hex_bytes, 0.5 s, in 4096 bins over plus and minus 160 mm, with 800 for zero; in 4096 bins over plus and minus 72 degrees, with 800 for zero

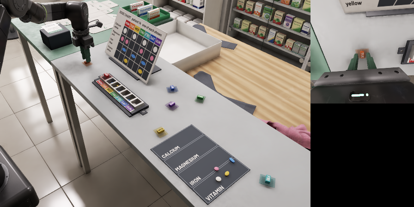R -324 694 1171, 0 100 0, 64 0 -77, 25. Base. Camera 729, 0 64 77, 100 1 0

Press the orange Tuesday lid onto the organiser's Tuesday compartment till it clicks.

7F88068A0800800800FFF800800800
